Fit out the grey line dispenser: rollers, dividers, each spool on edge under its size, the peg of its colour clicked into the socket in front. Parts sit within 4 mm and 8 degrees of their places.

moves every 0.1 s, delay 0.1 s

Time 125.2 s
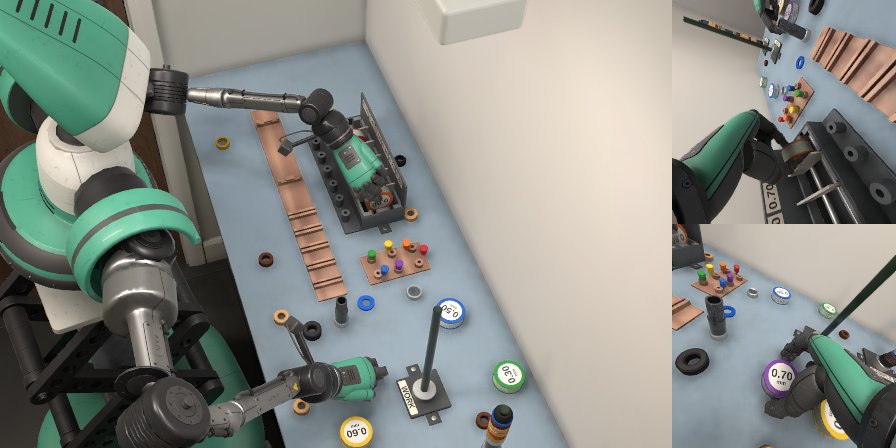C553 R508881446493597525595499531075t515502624i524591625m507591625r490540566l479539559e445779379 L521867546550585516469500595010t515472624i516438626m506455563r490458556l478459551e412835586

hold
hold
Rt500503500i500497500m500497500 Lt501490498i501509498r500499500
Rt500505500i500495500m500495500 Lt500497499i500503499
Rt500505500i500495500 Lt500501500i500499500r500501500
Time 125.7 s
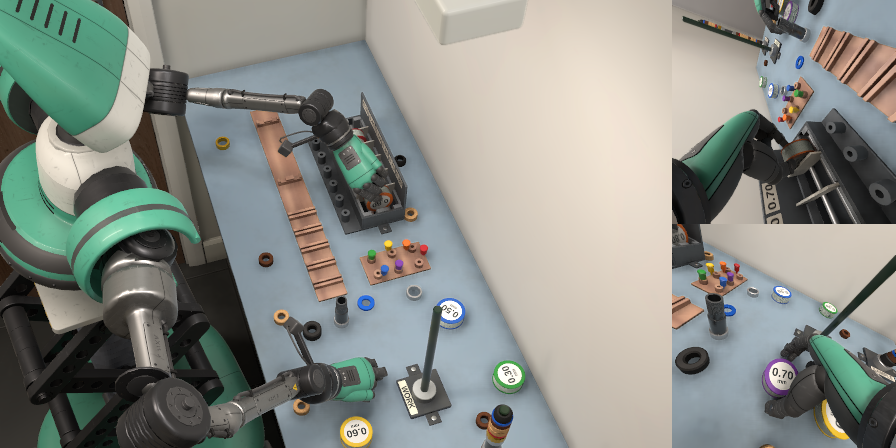C553 R508881446493597525595499531072t515503624i524590625m507590625r490540566l479539559e445779379 L521867546550585516469500595010t515472624i515438626m506455563r490458556l478459551e413835586

Rt500505500i500495500m500495500 Lt500502500i500499500r500501500
Rt500505500i500495500m500495500 Lt500502500i500498500
R500500500t500505500i500495500m500495500 Lt500502500i500498500
Rt500504500i500495500m500495500 Lt500503500i500497500
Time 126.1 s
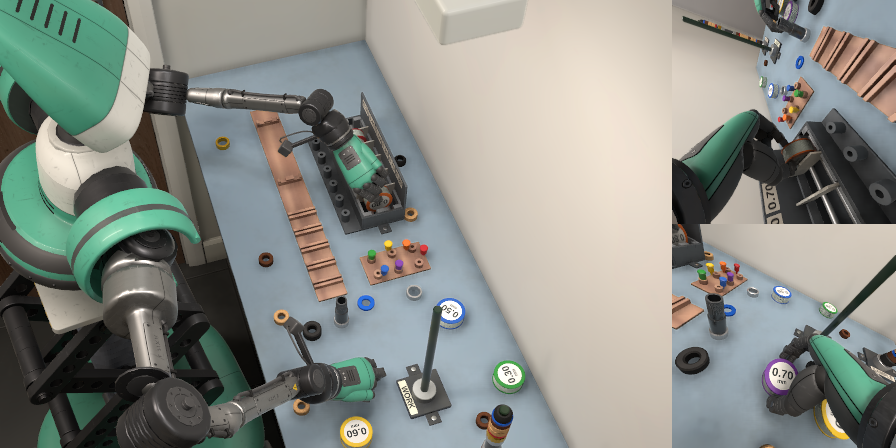C553 R508881446493597525595499531060t515509624i524584625m506584625r490540566l479539559e445779379 L521867546550585516469500595014t515475624i515436626m506455563r490458556l478459551e413835586

Rt500504500i500495500m500495500 Lt500502500i500496500m500500502r500501502l500501501
Rt500504500i500495500m500495500 Lt500499500m500503504r500502503l501503503
Rt500501500i500499500m500499500 Lm500502508r500501506l501502505
Rt500507500i500498500m500498500r500500499 Lm500501507
